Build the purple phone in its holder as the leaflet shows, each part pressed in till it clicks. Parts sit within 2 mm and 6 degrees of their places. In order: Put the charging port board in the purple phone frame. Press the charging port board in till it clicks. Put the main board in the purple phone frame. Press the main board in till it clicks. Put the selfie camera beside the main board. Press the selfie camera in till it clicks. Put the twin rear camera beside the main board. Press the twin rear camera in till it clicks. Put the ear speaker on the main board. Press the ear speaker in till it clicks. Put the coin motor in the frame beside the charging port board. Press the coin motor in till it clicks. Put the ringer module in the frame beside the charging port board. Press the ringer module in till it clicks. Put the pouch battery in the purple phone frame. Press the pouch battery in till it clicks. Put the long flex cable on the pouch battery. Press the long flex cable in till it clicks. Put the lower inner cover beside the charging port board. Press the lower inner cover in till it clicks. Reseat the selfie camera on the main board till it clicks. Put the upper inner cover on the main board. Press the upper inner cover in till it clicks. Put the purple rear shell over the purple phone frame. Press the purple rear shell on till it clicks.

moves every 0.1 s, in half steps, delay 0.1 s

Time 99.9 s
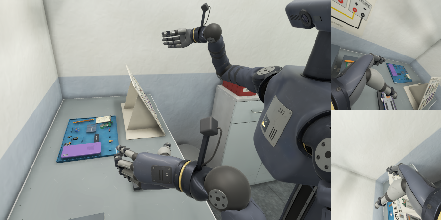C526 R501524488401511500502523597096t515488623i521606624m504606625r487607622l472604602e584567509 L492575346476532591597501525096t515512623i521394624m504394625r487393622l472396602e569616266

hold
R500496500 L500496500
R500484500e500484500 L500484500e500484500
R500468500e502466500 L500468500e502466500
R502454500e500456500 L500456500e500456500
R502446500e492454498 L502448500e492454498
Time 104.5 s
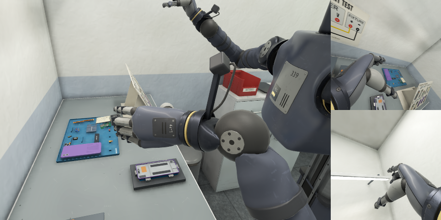C526 R501483466403487480504408538071t515488623i515605624m506543574r490540567l479539560e603550509 L492549346476532591597501525096t515512623i521394624m504394625r487393622l472396602e569590266

R498576416592500494500e534502499
R498592422590498492500e532498499
R498604434588498490500e530496499
R499612448584498488500e526494499
R501614462580496486500e522494499
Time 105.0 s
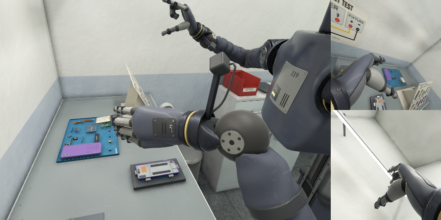C526 R500510447403514480497410456071t515488623i515605624m506543574r490540567l479539560e612548509 L492549346476532591597501525096t515512623i521394624m504394625r487393622l472396602e569590266

R501612476574498486500
R504606488566498486500
R508592494556498487500
R508578502548498487500
R506564506538498489500
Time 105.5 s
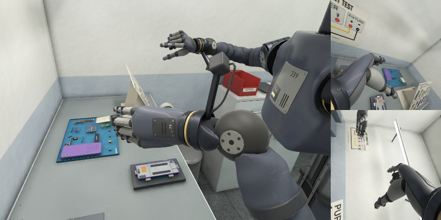C526 R502538444406534492489451414071t515488623i515605624m506543574r490540567l479539560e616546509 L492549346476532591597501525096t515512623i521394624m504394625r487393622l472396602e569590266

R504546508528498491500
R504530506518498494500
R502514502508500498500
hold
hold
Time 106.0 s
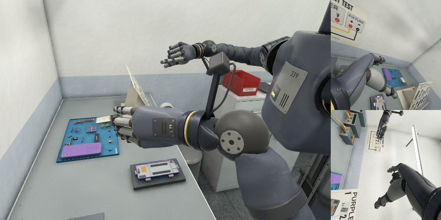C526 R503546446408539497488464407071t515488623i515605624m506543574r490540567l479539560e617545509 L492549346476532591597501525096t515512623i521394624m504394625r487393622l472396602e569590266

hold
hold
B500500498
B500500493
B500500486
L500498500 B500500479
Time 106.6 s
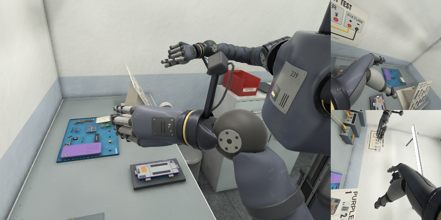C526 R504546448408539499486464408071t515488623i515605624m506543574r490540567l479539560e619545509 L492549348477532592597501523096t515512623i521394624m504394625r487393622l472396602e567590267

R502500502 B500500472
L500500502 B500500465
B500500459
B500500454
R500500502 B500500448
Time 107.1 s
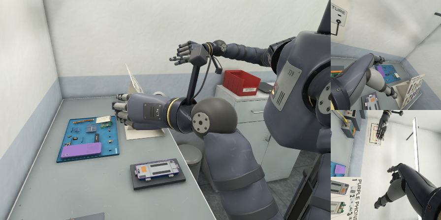C526 R518546464409539513472464411071t515488623i515605624m506543574r490540567l479539560e639546507 L490549368492532594600501508096t515512623i521394624m504394625r487393622l472396602e553590275

B500500442
R502500502 B500500438
L501498502 B500500434
B500500429
B500500425
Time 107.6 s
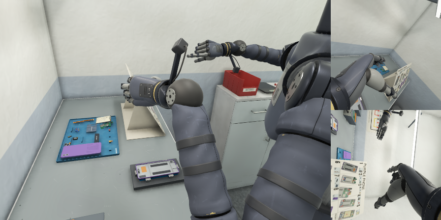C526 R541546483414539533453464419071t515488623i515605624m506543574r490540567l479539560e671546497 L492548396513532594599501485096t515512623i521394624m504394625r487393622l472396602e531590293

B500500423
B500500421
B500500419
B500500417
B500500416
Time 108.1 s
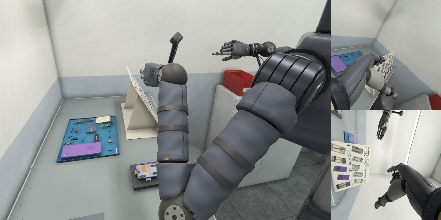C526 R578546500428539558431464437071t515488623i515605624m506543574r490540567l479539560e706546474 L505548432541532585590501456096t515512623i521394624m504394625r487393622l472396602e511590321

B500500416
B500500416
B500500417
B500500419
B500500421
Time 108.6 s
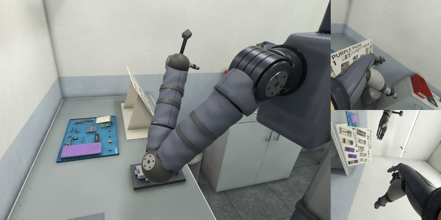C526 R620546505450539577415464462071t515488623i515605624m506543574r490540567l479539560e733546440 L529548463566532568572501430096t515512623i521394624m504394625r487393622l472396602e501590356

B500500424
B500500427
B500500431
B500500435
B500500440
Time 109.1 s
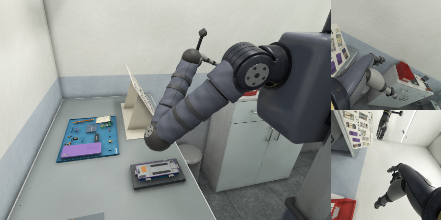C526 R656546498473539588408464487071t515488623i515605624m506543574r490540567l479539560e747547405 L557548482582532548550501414096t515512623i521394624m504394625r487393622l472396602e501590387

B500500445
B500500451
B500500457
B500500462
R498498500 B500500468
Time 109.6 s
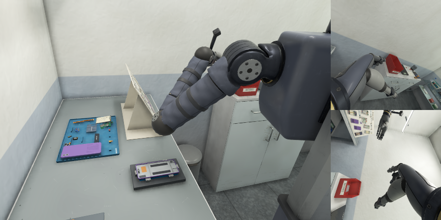C526 R679546488489539592407464504071t515488623i515605624m506543574r490540567l479539560e751547380 L578548491589532532534501406096t515512623i521394624m504394625r487393622l472396602e506590408

L498500498 B500500475
R498500502 B500500483
L496500500 B500500489
hold
R498500500 B503500504
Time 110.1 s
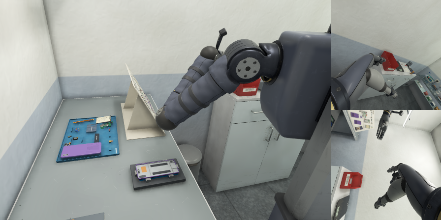C526 R685546484495539592407464510071t515488623i515605624m506543574r490540567l479539560e752546372 L585548492591532527528501404096t515512623i521394624m504394625r487393622l472396602e508590414

B509500515
L500502502 B516500526
R498502508 L498504506 B522501535
B527501544
B532501551
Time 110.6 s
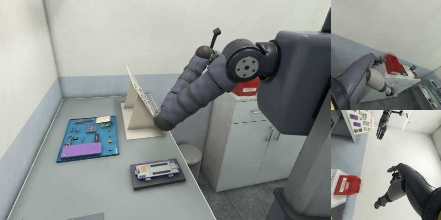C526 R673546501485539591407464500071t515488623i515605624m506543574r490540567l479539560e751545396 L573549498587532536538501408096t515512623i521394624m504394625r487393622l472396602e504590411

R498500502 B537502558
L498500500 B541503566
B545503570
B547503572
R496500501 B549503576
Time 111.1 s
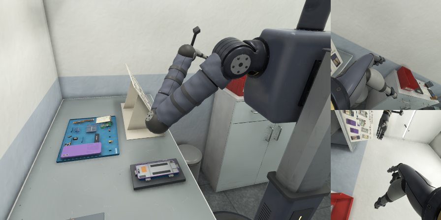C526 R634546538460539583410464474071t515488623i515605624m506543574r490540567l479539560e740545453 L538549507574533559562501422096t515512623i521394624m504394625r487393622l472396602e497590406

R496500499501498498500 B550504580
B551504580
R498498499500500500500 L496500498 B550504578
R498498499 B548504575
B546504572
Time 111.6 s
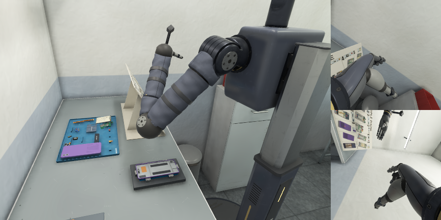C526 R586546562439539569421465450071t515488623i515605624m506543574r490540567l479539560e708545515 L503549506555533577581501442096t515512623i521394624m504394625r487393622l472396602e491590396

B544503566
B540503560
B535502555
B530502548
R505498496 L503498497 B525502539
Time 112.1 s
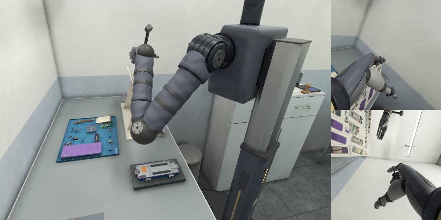C526 R543546572425539553434465433071t515488623i515605624m506543574r490540567l479539560e673545553 L474549498536532587592501462096t515512623i521394624m504394625r487393622l472396602e488590388

B520501530
B514501519
R504498499 L504498502 B507501511
R507498500 B501501506
B499501508
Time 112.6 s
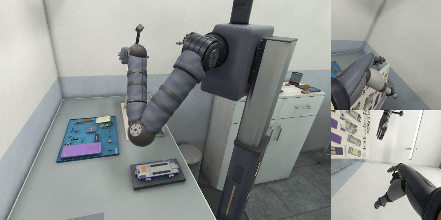C526 R531546573422539548439465429071t515488623i515605624m506543574r490540567l479539560e661546563 L466549496530532590595501468096t515512623i521394624m504394625r487393622l472396602e487590387

B500501516
B500501524
R493502500 B500501529
L497502499 B500501535
B500501541
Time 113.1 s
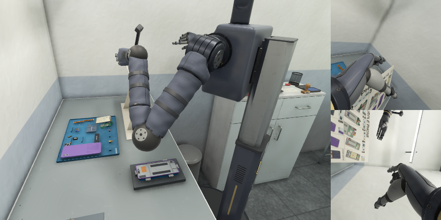C526 R520546568417539541446465424071t515488623i515605624m506543574r490540567l479539560e651545569 L463549485522532592597501476096t515512623i521394624m504394625r487393622l472396602e493590378

L502498496 B500501546
R499500498 B500501552
B500501557
B499501562
B499501566
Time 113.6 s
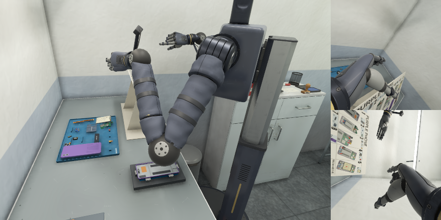C526 R497546552411539523462465414071t515488623i515605624m506543574r490540567l479539560e625545581 L458549460503532595600501496096t515512623i521394624m504394625r487393622l472396602e509590362

B500501571
L501500498 B500501575
B499501577
R498500498 B499501579
B499501582
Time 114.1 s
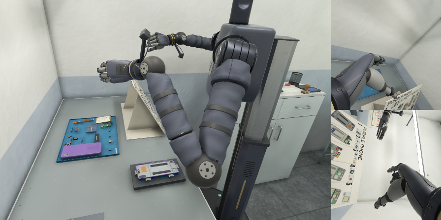C526 R471546524408539497488465407071t515488623i515605624m506543574r490540567l479539560e585545588 L460549424476532592597501525096t515512623i521394624m504394625r487393622l472396602e537590344

B499501583
B499501584
B499501584
B499501583
B499501582
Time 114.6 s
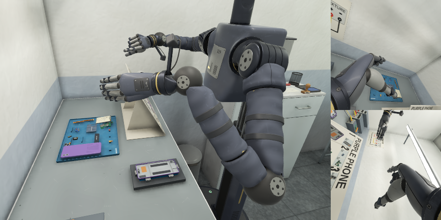C526 R452546481415539466521465409071t515488623i515605624m506543574r490540567l479539560e541544581 L476549384446532578582501557096t515512623i521394624m504394625r487393622l472396602e572590335

B499502581
B499502578
B499502575
B499502572
B499502569
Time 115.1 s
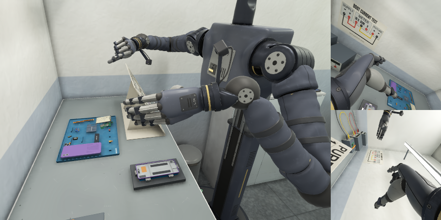C526 R448546446427539444544465417071t515488623i515605624m506543574r490540567l479539560e504544564 L497549358428532561565501576096t515512623i521394624m504394625r487393622l472396602e606590337

B499502564
B499502559
R500498503 B499502554
B499502548
L499500501 B499502542
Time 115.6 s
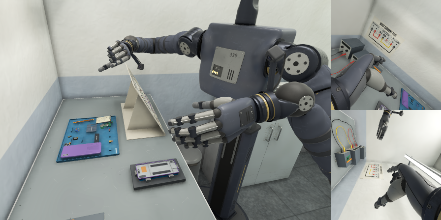C526 R452546417440539430561465429071t515488623i515605624m506543574r490540567l479539560e482545544 L519549342416532544546501589096t515512623i521394624m504394625r487393622l472396602e630590345

B499502536
B500502530
B500502523
R498502501 B500502516
L497498502 B500502509
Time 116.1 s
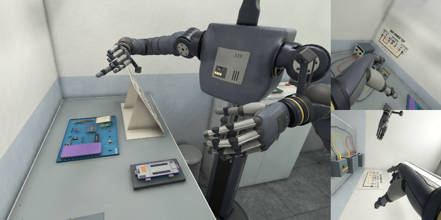C526 R457546403448539424568465436071t515488623i515605624m506543574r490540567l479539560e472545533 L531549336412532534536501593096t515512623i521394624m504394625r487393622l472396602e640590351

R500500503
hold
hold
hold
hold
